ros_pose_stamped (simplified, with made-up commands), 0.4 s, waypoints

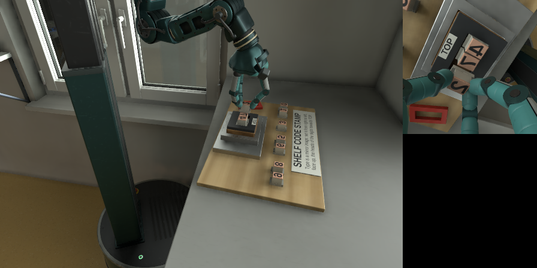R 289 -257 108, -7 2 -100, -85 52 7, 13, tips 0 -30 153, 6 4 151, -6 3 153. Base. Camera 5 -868 463, 22 79 -57, 96 -27 -1
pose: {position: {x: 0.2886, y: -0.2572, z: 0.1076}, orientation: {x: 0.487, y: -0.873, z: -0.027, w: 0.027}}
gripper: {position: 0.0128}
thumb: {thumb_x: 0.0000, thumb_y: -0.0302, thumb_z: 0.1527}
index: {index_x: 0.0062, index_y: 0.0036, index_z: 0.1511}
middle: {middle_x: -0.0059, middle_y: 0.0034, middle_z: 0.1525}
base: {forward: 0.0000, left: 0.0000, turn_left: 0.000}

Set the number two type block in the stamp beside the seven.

pose: {position: {x: 0.2855, y: -0.2612, z: 0.0952}, orientation: {x: 0.488, y: -0.872, z: -0.025, w: 0.029}}
gripper: {position: 0.0008}
thumb: {thumb_x: 0.0000, thumb_y: -0.0251, thumb_z: 0.1519}
index: {index_x: 0.0022, index_y: 0.0011, index_z: 0.1486}
middle: {middle_x: -0.0033, middle_y: 0.0024, middle_z: 0.1485}
base: {forward: 0.0001, left: 0.0000, turn_left: 0.001}
